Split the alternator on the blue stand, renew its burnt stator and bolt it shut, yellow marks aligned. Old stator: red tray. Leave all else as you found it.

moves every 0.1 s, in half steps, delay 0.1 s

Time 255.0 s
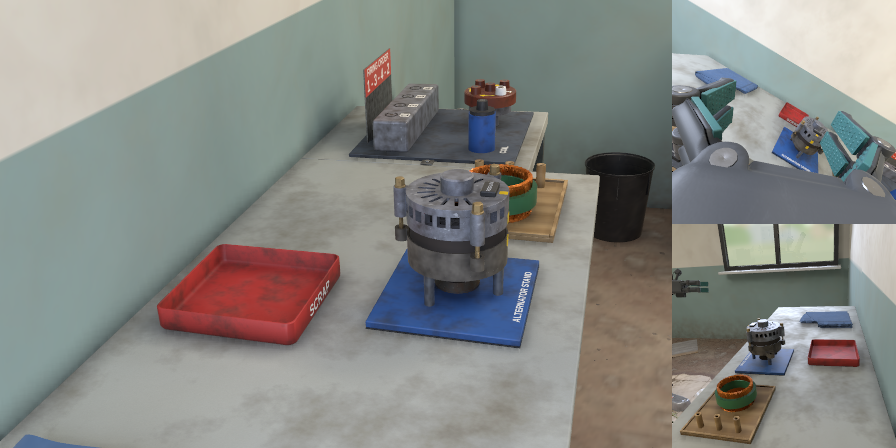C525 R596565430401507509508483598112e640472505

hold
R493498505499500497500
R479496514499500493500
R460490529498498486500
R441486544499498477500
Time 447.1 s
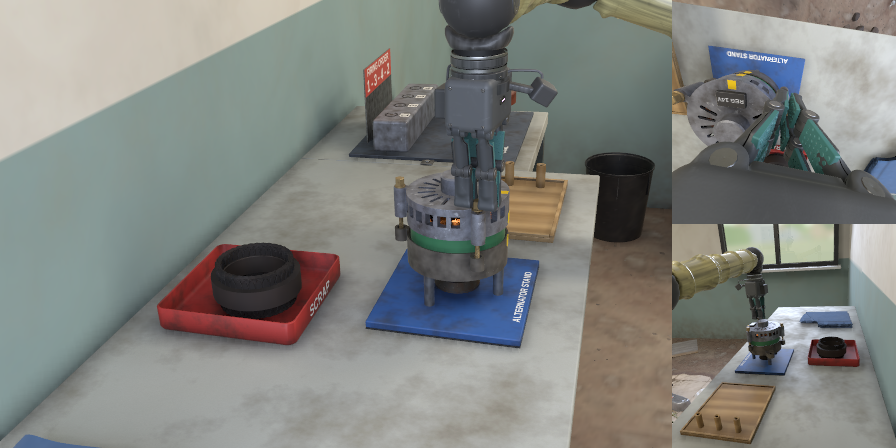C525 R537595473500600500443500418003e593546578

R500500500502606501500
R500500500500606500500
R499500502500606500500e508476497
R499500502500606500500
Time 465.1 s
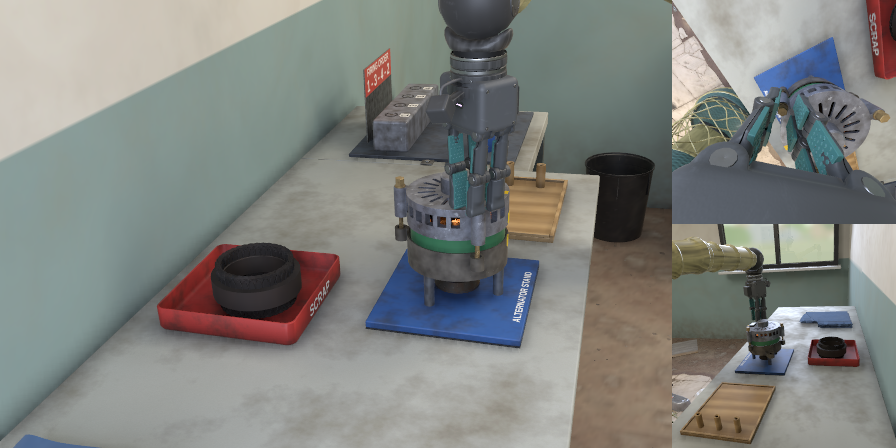C525 R537595473500600500443500582020e598533576

R501500498500396500500
R500500500500396500500e488532505
R500500500500394500500
R500500500500394500500
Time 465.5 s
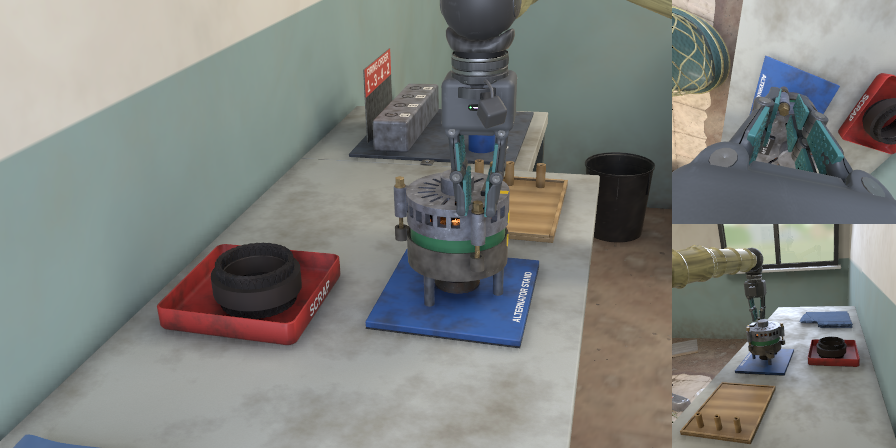C525 R537595473500600500404500527020e595539577

R500500500500394500500
R501500498501394498500e488530501
R501500498500396500500
R501500498500396500500
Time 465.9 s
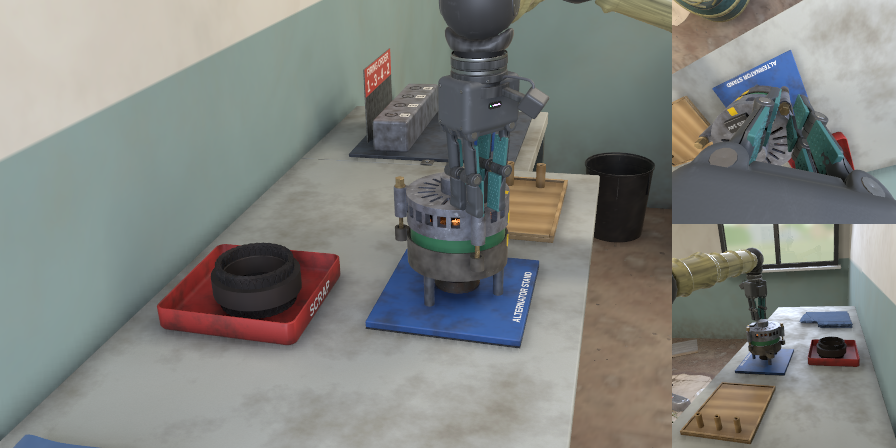C525 R537595473500600500419500441020e593545578

R502498501500396500500
R500500500500394500500
R498502499500394500500e491526500
R501500498502396501500
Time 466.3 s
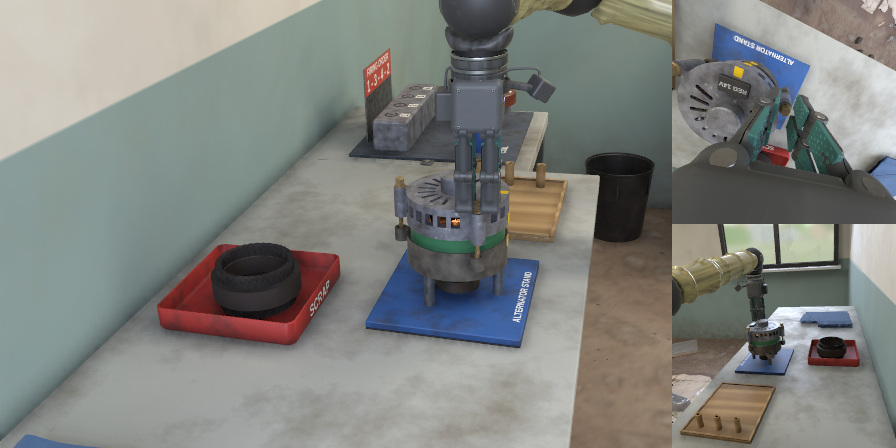C525 R537595473500600500485500401020e592550579

R501500498502410501500
R501498498500428500500
R500500500500458500500
R500500500500484500500
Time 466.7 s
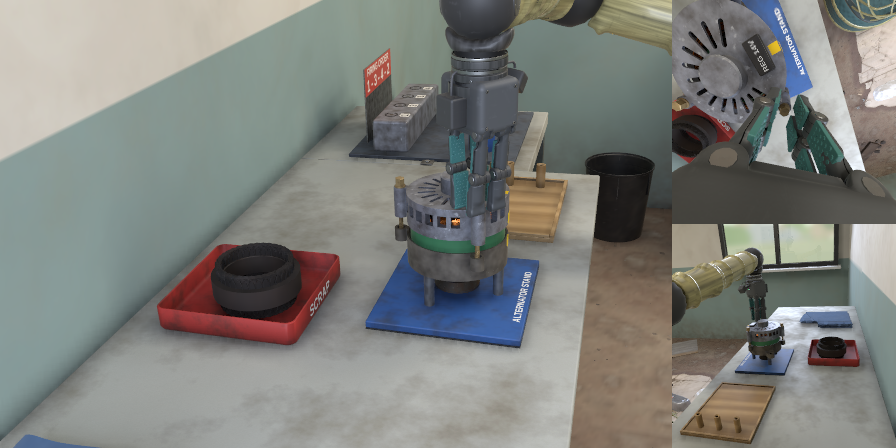C525 R537595473500600500550500414020e590554578

hold
hold
R500500500500500500480
hold
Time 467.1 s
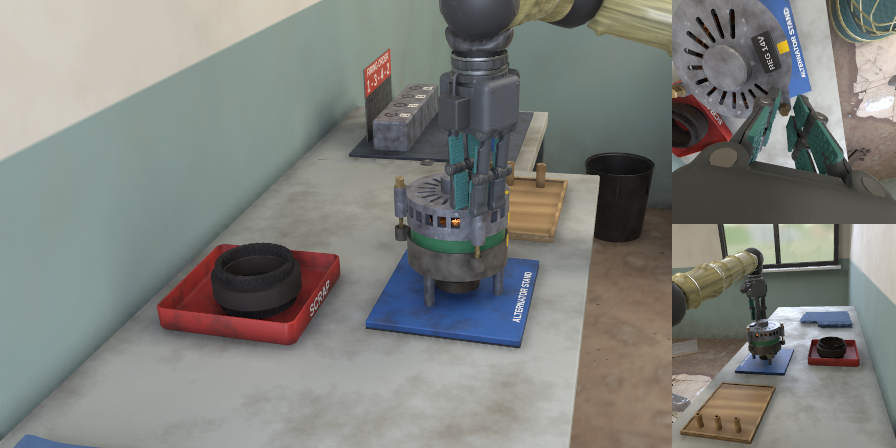C525 R537595473500600500556500417020e590554578

hold
hold
R500500500500514500500
R500500500500550500500e502496501
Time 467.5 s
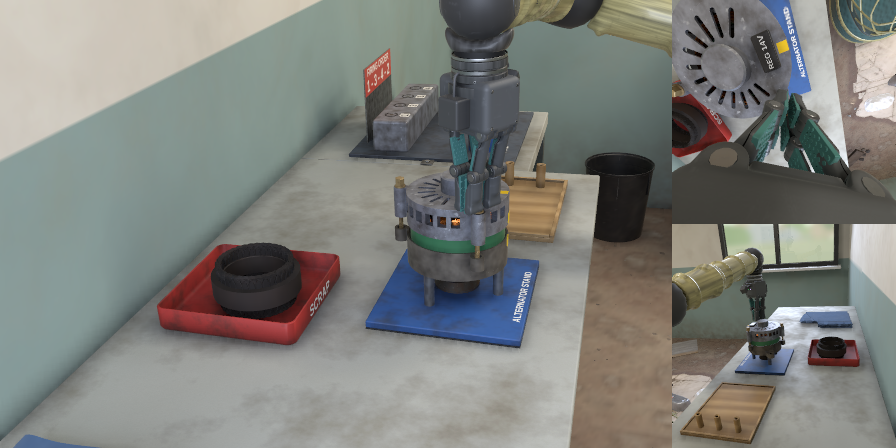C525 R537595473500600500557500418003e590554578

R500500500500584500500
R499500502500602500500
R499500502500604500500e505480498
R499500502500604500500
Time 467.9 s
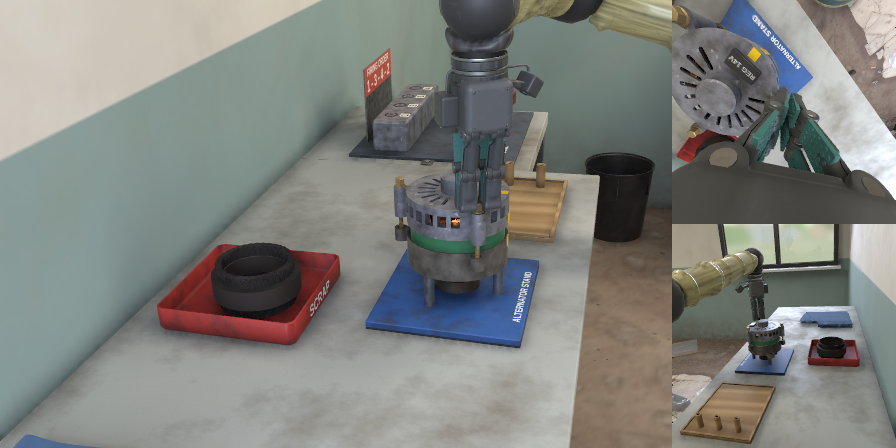C525 R537595473500600500505500400003e591551579

R500500500500606500500
R500500500503606499500
R500500500501606498500e506478497
R500500500500606500500
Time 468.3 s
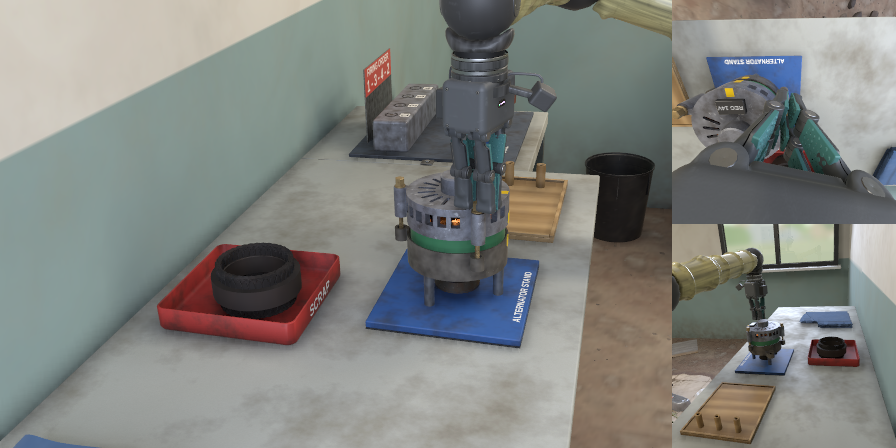C525 R537595473500600500432500426003e593546578

R499500502500604500500
R499500502502606501500e508476497
R499500502502606501500
R500500500500606500500
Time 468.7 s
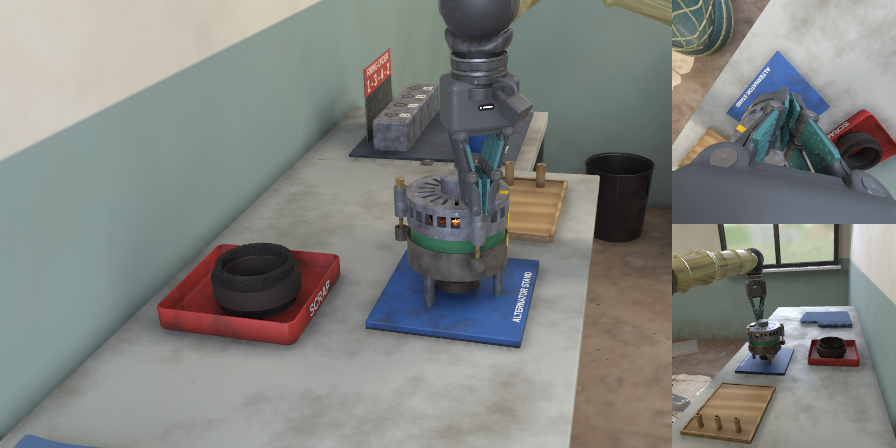C525 R537595473500600500400500497003e594541577

R500500500500606500500
R500500500500606500500
R499500502502606501500e511472492
R499500502502604501500
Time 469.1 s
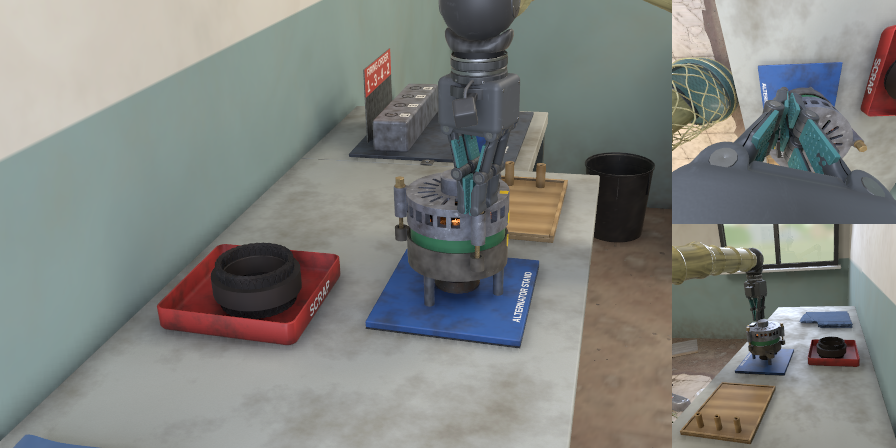C525 R537595473500600500428500569003e597534576

R499500502500606500500
R500500500500606500500
R500500500502606501500
R500500500503606499500e512466486
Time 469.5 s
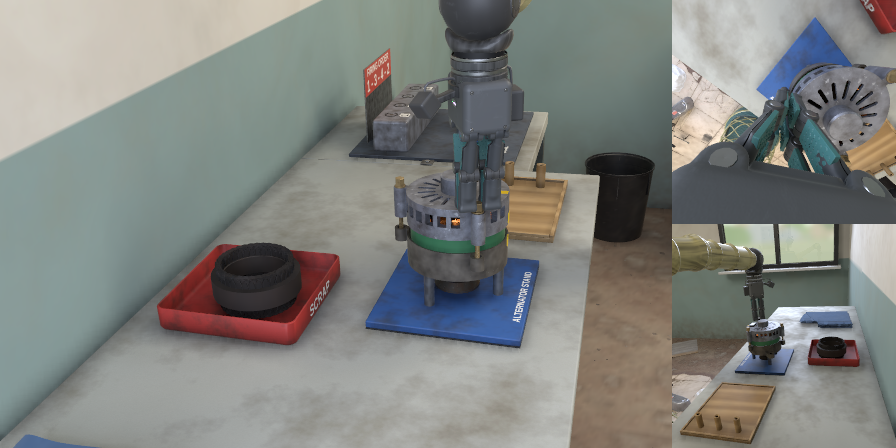C525 R537595473500600499499501600003e599528574

R500500500503606499500
R500500500500604500500
R500500500500604500500
R499502502502604501500
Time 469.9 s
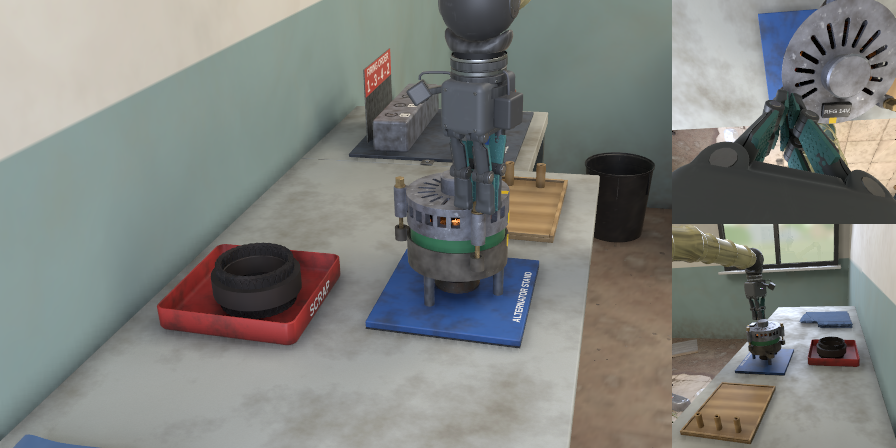C525 R537595473500600500571500571003e603520571

R499502502502588501500
R499502502502566501500e509478487
R499502502502536501500
R499502502500512500500
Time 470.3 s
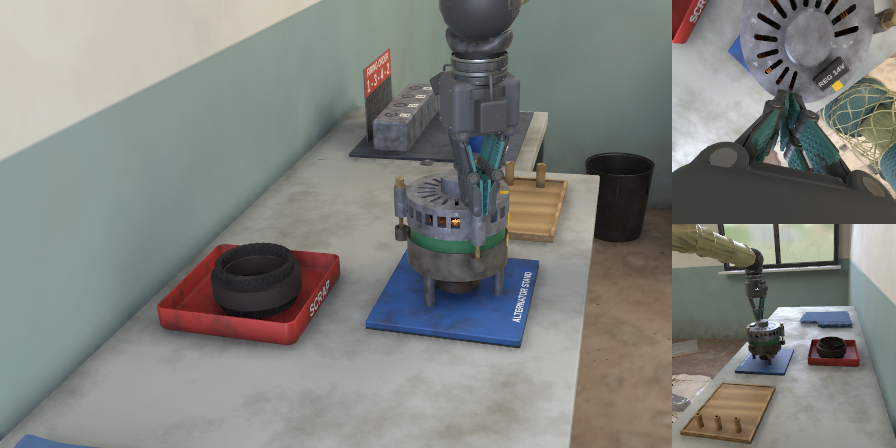C525 R537595472500600500598500518003e606513567

hold
hold
R499502502503500499514
hold
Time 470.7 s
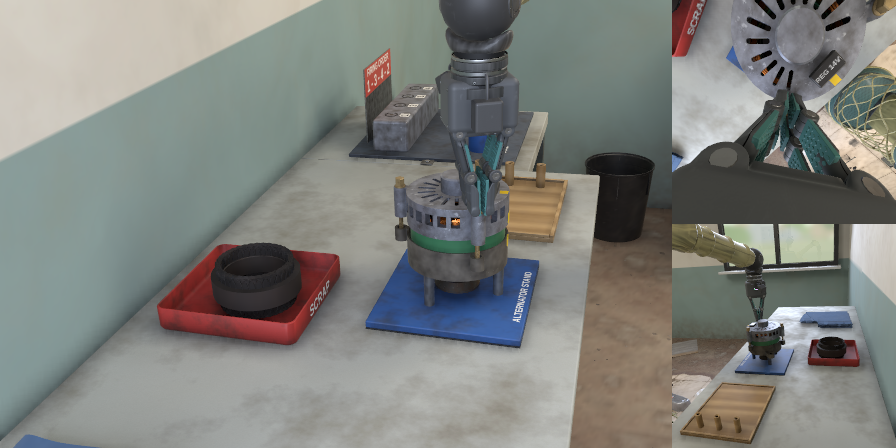C525 R537595472500600500600500507003e606512567

R500500500500498500500
hold
R501498498500478500500
R501500498500436500500
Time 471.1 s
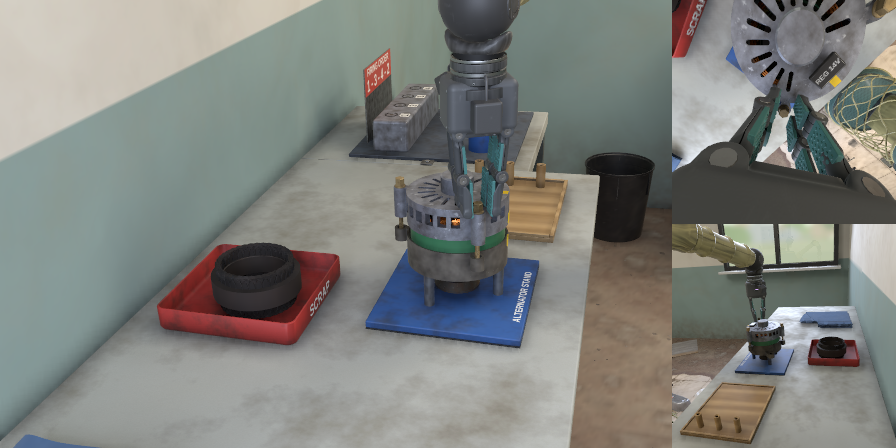C525 R537595473500600500600500507020e606512567

R500500500500402500500
R500500500500392500500
R501500498500394500500
R501500498500396500500e483544520
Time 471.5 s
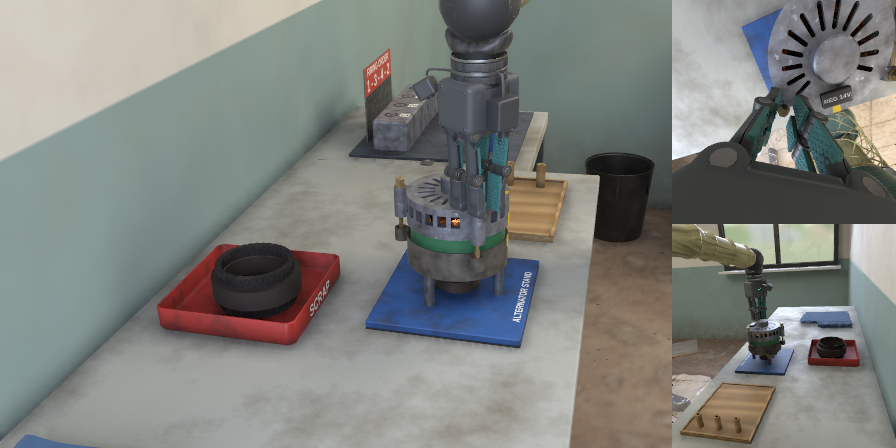C525 R537595473500600500576500565020e603519570

R500500500498396499500
R500500500499396497500
R500498500500394500500
R501500498500394500500
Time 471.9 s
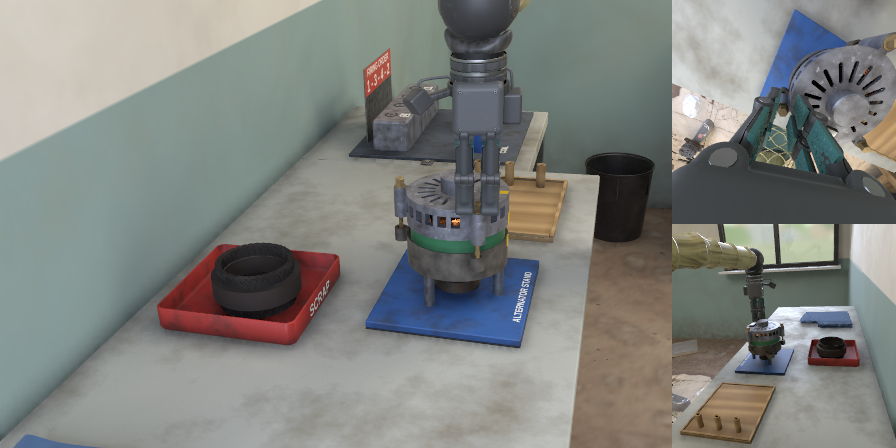C525 R537595473500600500508500600020e599527574

R500500500500396500500
R501502498500394500500
R501500498500394500500e486536509
R500500500500394500500
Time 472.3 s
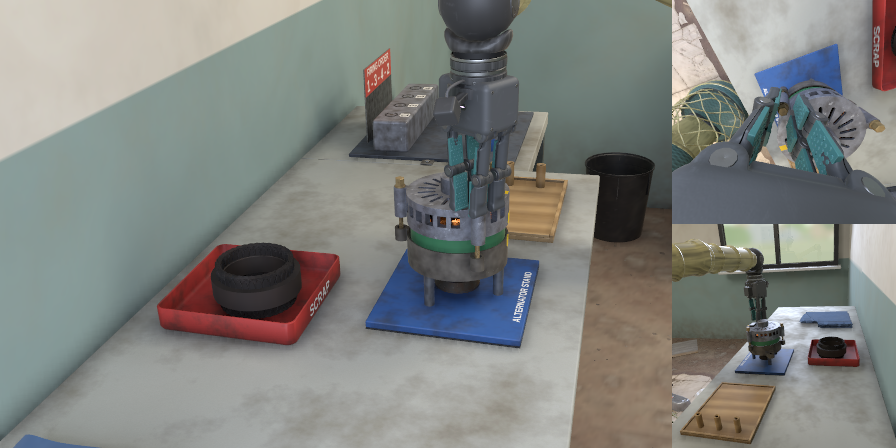C525 R537595473500600500434500575020e597534576

R500500500500396500500
R500500500500394500500
R501500498500394500500
R500500500500396500500e489532503
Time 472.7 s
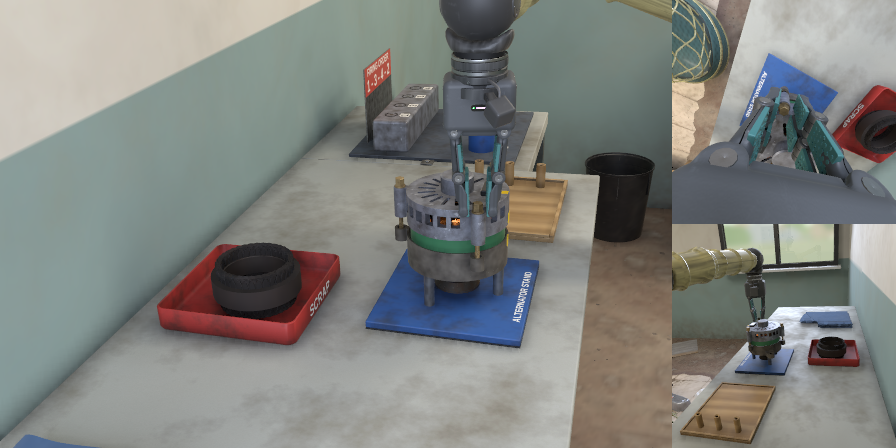C525 R537595473500600500400500505020e595540577

R500500500500396500500
R500500500500394500500
R501500498500394500500
R501498498500394500500
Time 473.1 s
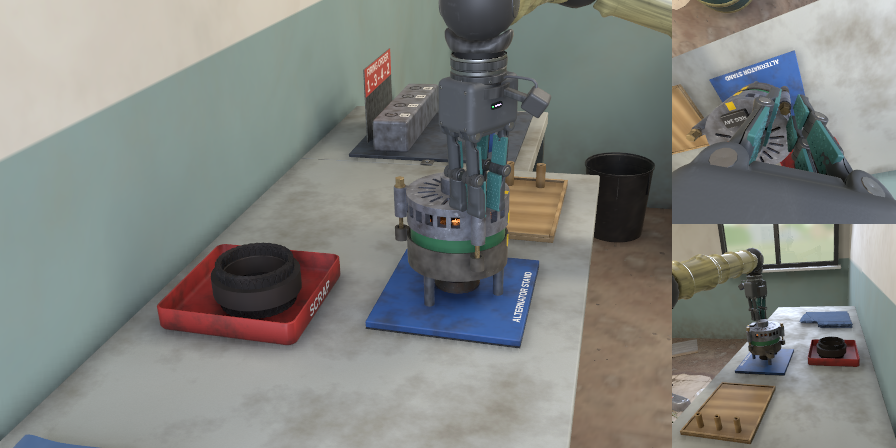C525 R537596473500600500427500432020e593547578

R500500500502396501500e491526500
R500500500502396501500
R501500498500394500500
R501500498501402498500
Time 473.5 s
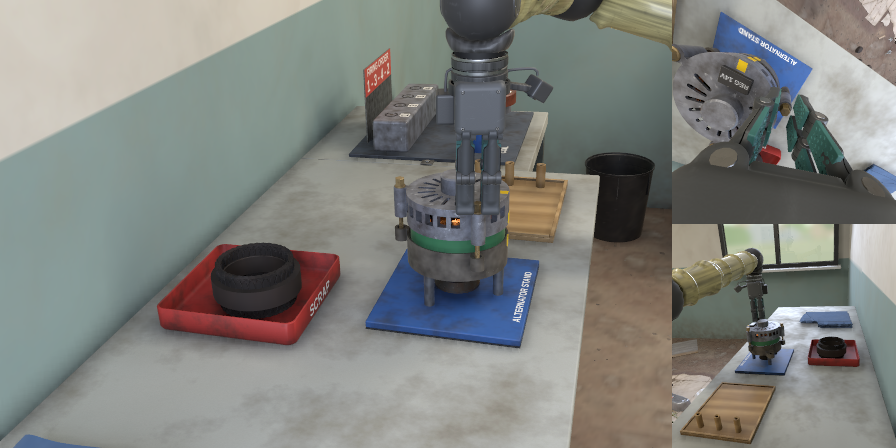C525 R537595473500600500497500400020e591552579

R500500500500422500500
R500500500500446500500
R500500500500474500500
R501500498
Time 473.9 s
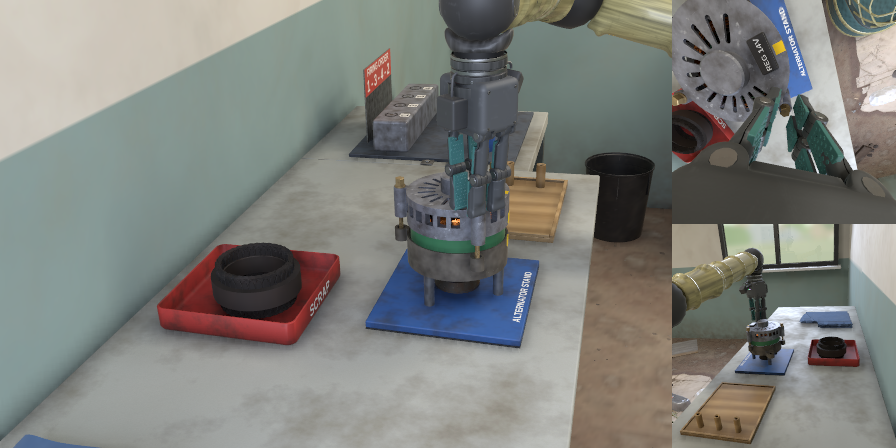C525 R537596473500600500554500416020e590554579

R501500498500500500500
R500498500500500500480
R500498500e498506499
hold
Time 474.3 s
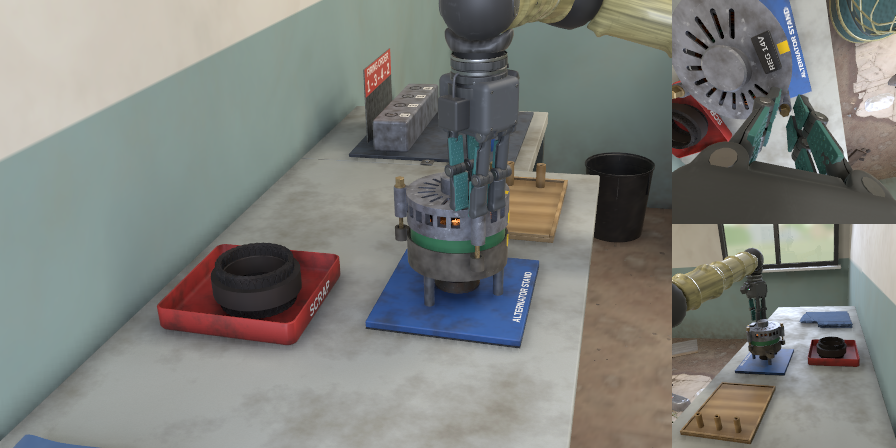C525 R537595473500600500556500417019e590554579

hold
hold
hold
R500500500502516501500
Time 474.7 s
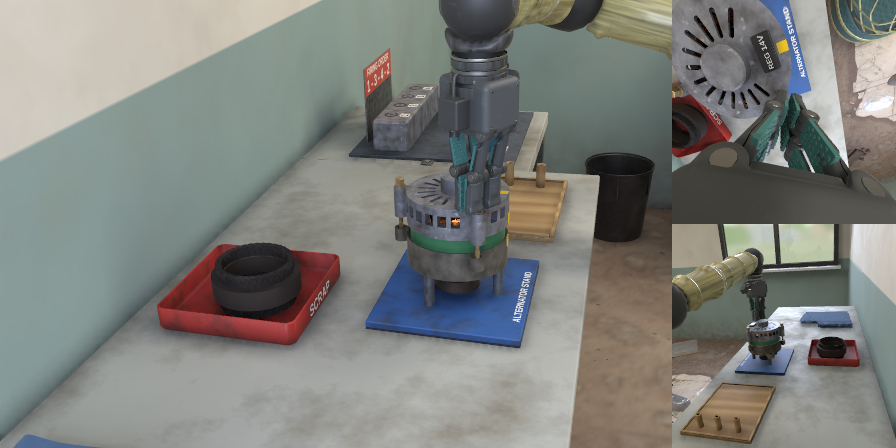C525 R537595473500600500556500417003e590555578

R500500500502554501500
R499500502500588500500
R499500502500602500500e506480501
R499500502500604500500
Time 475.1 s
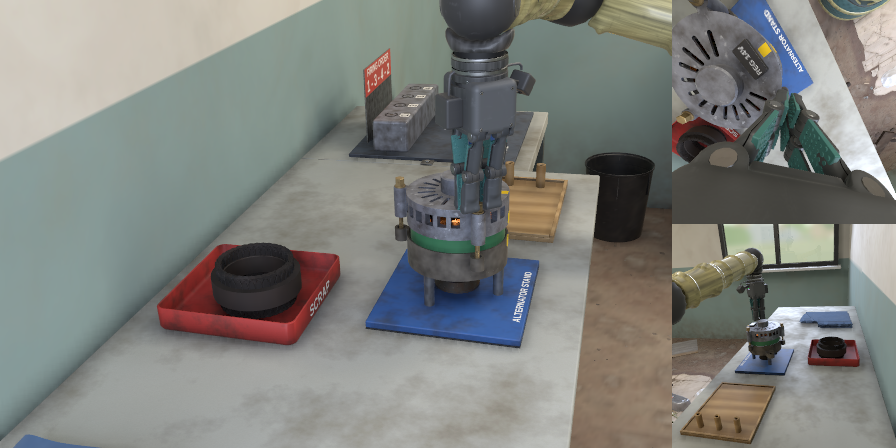C525 R537595473500600500523500403003e591553578

R500500500500606500500
R500500500500606500500e505480498
R500500500500606500500
R499500502500606500500
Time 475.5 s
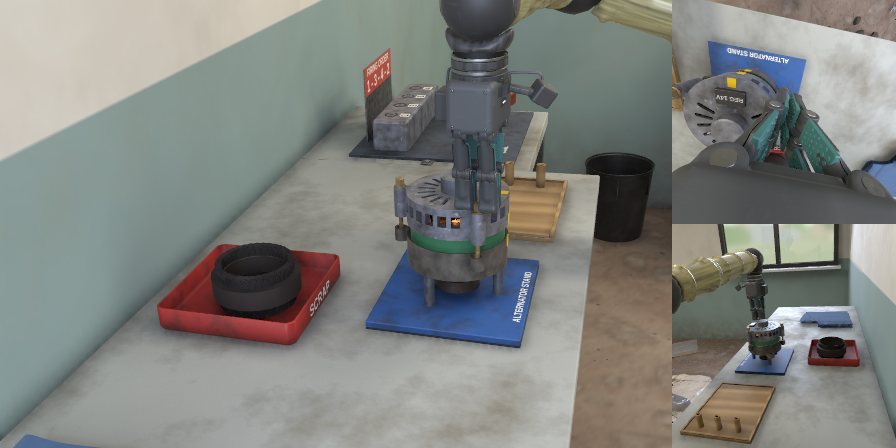C525 R537595473500600500456500410003e592548578

R499500502501606498500
R500500500501606498500e508478497
R500500500502606501500
R500500500502604501500
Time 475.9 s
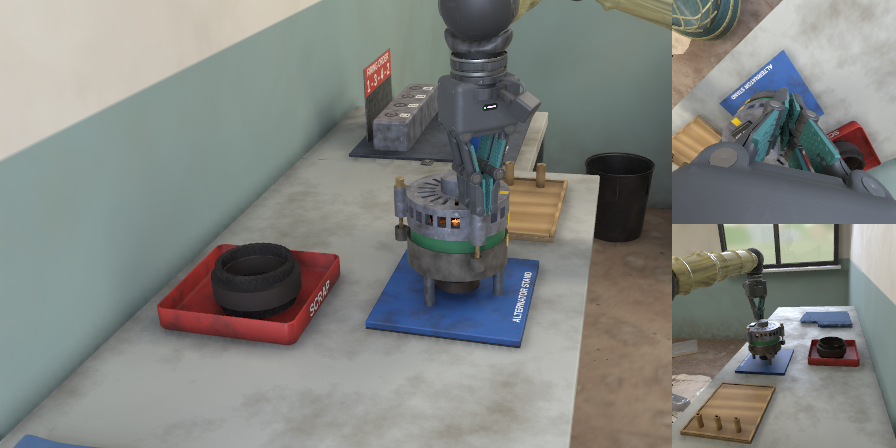C525 R537595473501600500402500479003e594543578

R500502500500606500500
R499502502500606500500e509474496
R499502502502606501500
R500502500502606501500
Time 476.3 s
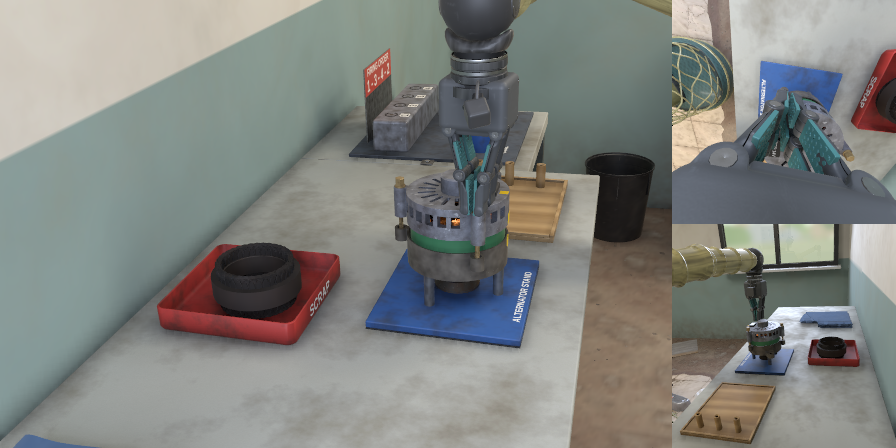C525 R537595473500600500417500555003e596537577

R500502500500606500500e511472492
R500502500500604500500
R499502502500606500500
R500502500502606501500
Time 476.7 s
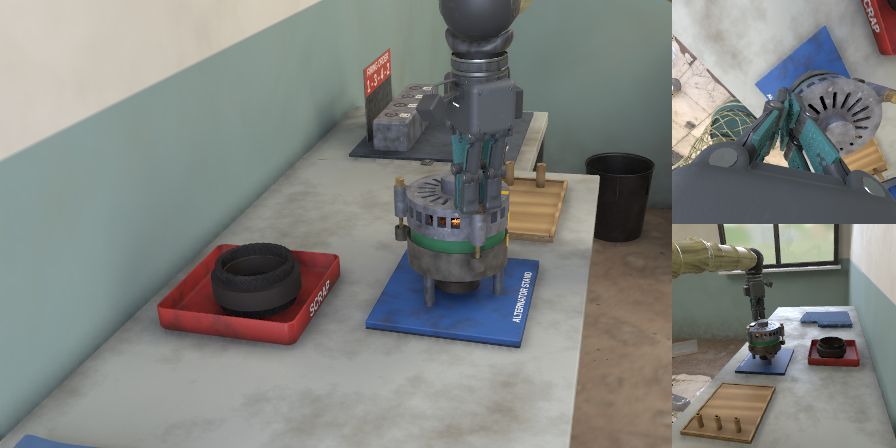C525 R537595473500600500471500596003e599530575

R500502500503606499500e512468486
R500502500500604500500
R500502500500606500500
R500502500500606500500
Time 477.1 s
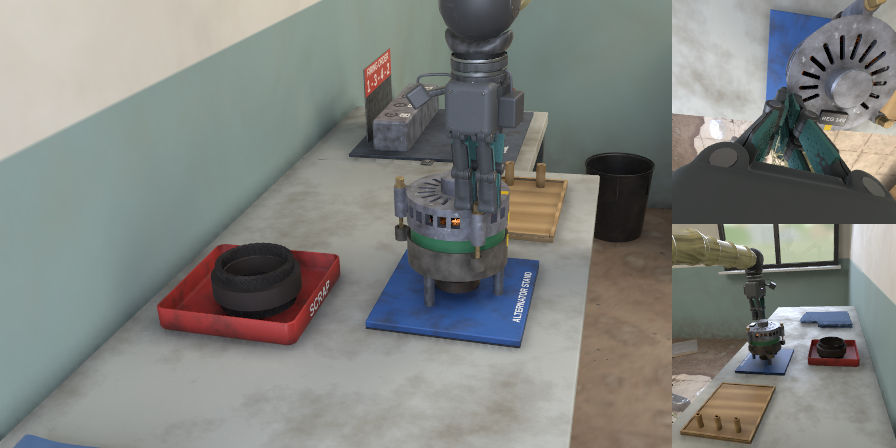C525 R537595473500600500557500582003e602523572

R500502500503602499500
R499502502503578499500e511472483
R499502502502550501500
R499502502500526500500
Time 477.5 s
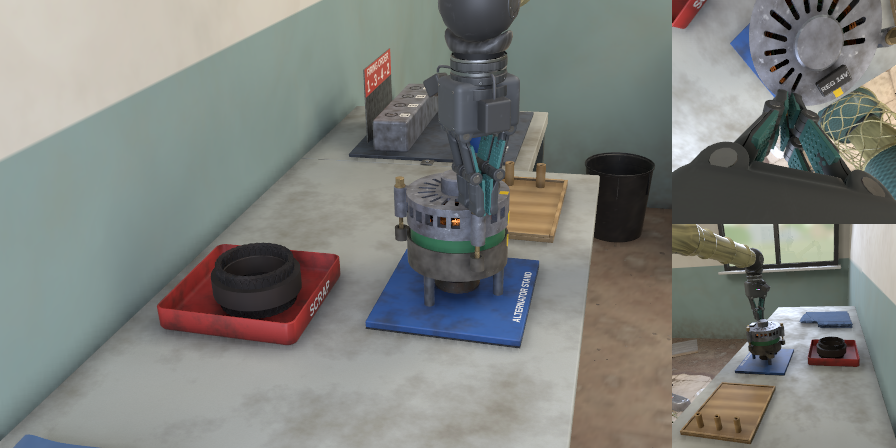C525 R537595472500600500597500525004e605515568

R500502500500510500500
hold
hold
R500502500500500500522
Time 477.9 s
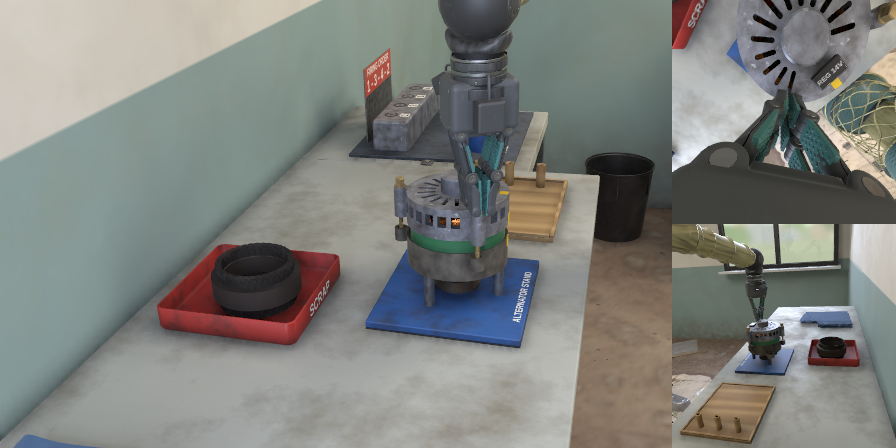C525 R537595472500600500599500514004e605514568

hold
hold
R500500500
R500496500
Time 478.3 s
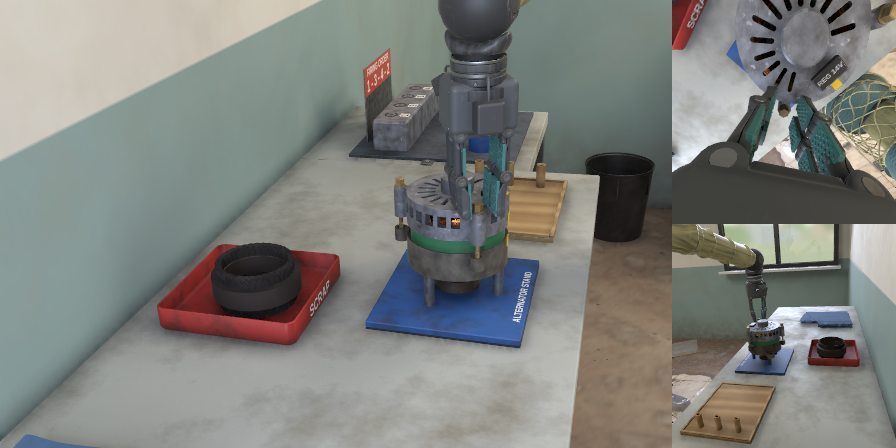C525 R537596473500600500599500514028e605514568

R500480500
R500466500500496500500
R504464502500478500500
R505472507500456500500
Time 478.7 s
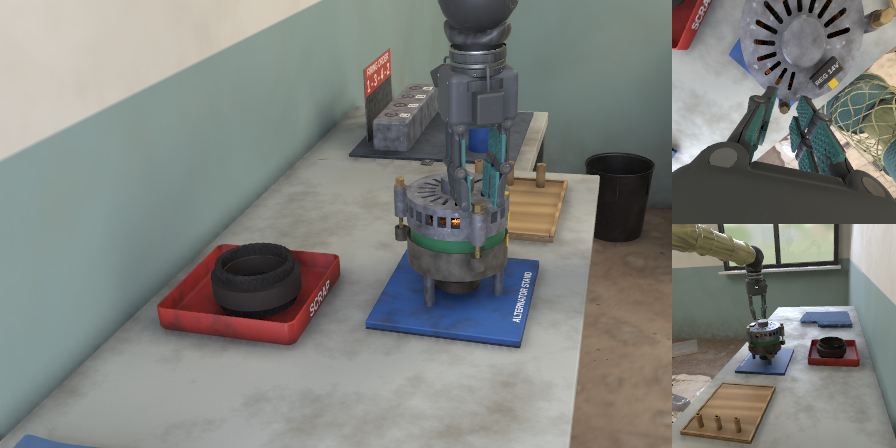C525 R537592473500600500599500515028e606513568

R505486516500432500500
R506496519500412500500
R507500522500402500500e491542538
R509500523500398500500e491544538
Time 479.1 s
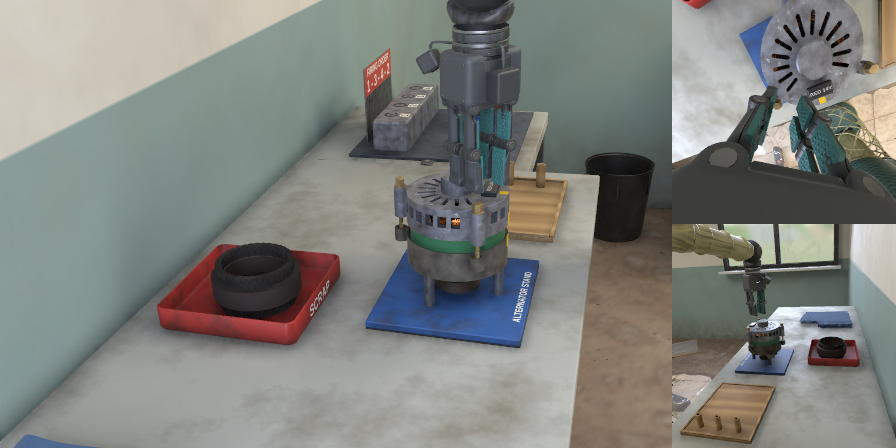C525 R538588476500600500581500559028e606516573

R509500523500398500500e493540535
R508500520500398500500e495538531
R509500521500398500500
R509502523500400500500
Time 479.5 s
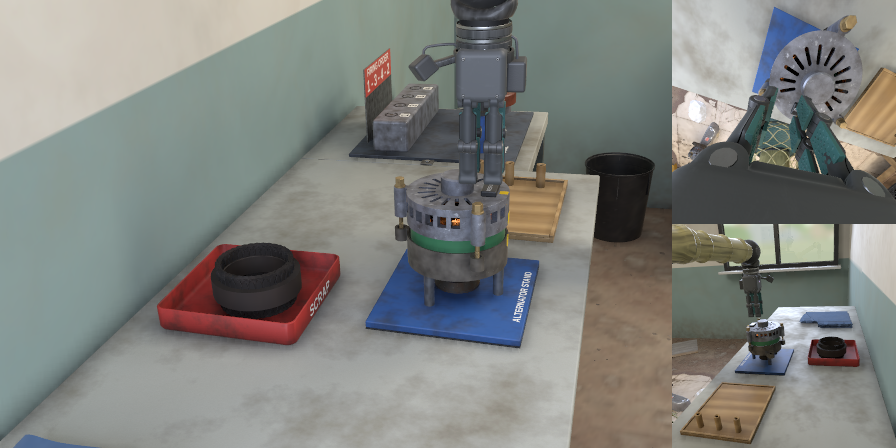C525 R539588480500600500526500597028e605525581

R509500523500400500500
R507500522501398498500
R508500520501396498500e497536523
R508500520500398500500e499536524
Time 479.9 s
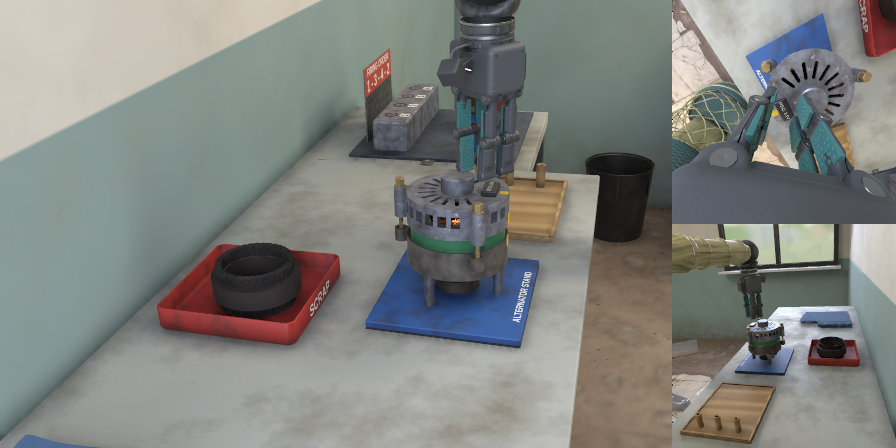C525 R541588486500600500443500582028e605532587

R509502523500398500500e502532526
R509500523500398500500e503530524
R507500522500400500500e502530522
R509500521500398500500e503528520
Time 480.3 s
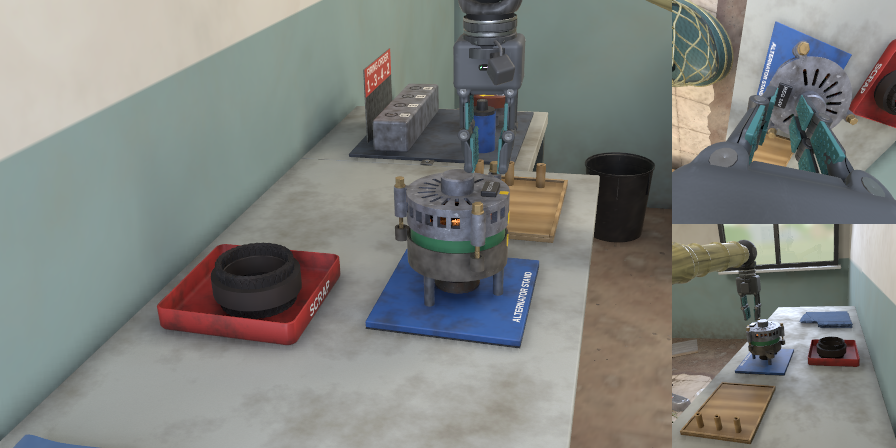C525 R543588491500600500402500519028e605540593

R509500523500398500500e505526521
R509500523500398500500e504524518
R508500520503398499500e502526517
R508500520502398501500e504526518
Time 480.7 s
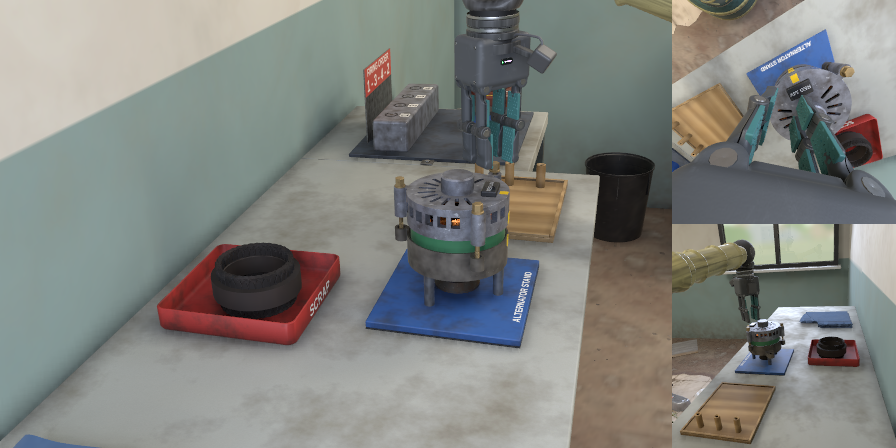C525 R544589495500600499411500454028e606546598

R508500520500398500500e506526519
R509500523501400498500e507522517
R507500522501402498500e507522517
R508500520500410500500e506522514
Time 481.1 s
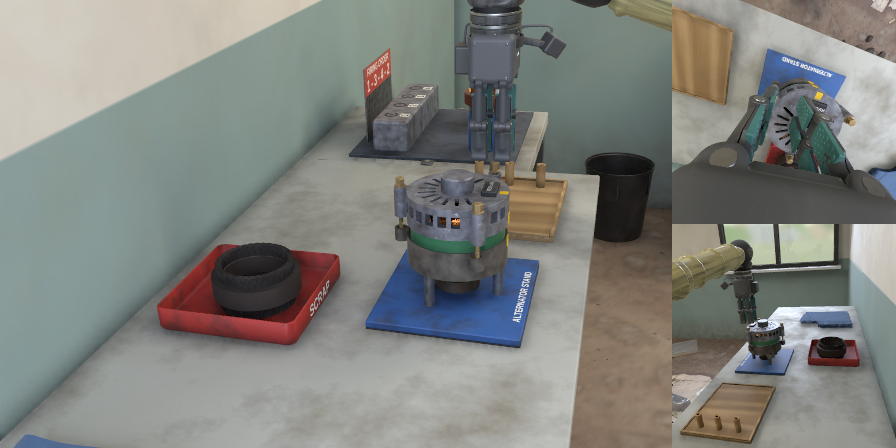C525 R546589501500600500477500403028e607551601

R506498514500432500500
R504500509500454500500
R501500503500476500500
hold
